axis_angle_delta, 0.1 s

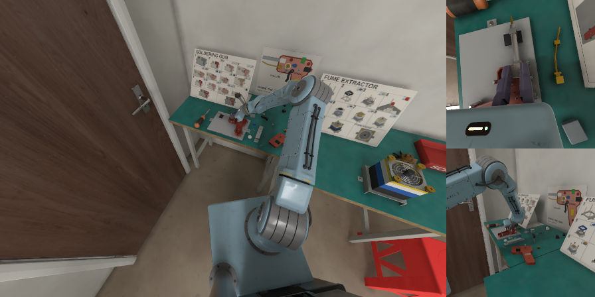R 709 4 48, 41 67 -62, 86 -52 0, 15. Head -9 55. Camera 11 174 688, 57 -9 -82, -15 -99 0

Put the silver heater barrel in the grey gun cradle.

position: 0.0 0.0 -0.4; gripper: 0.0
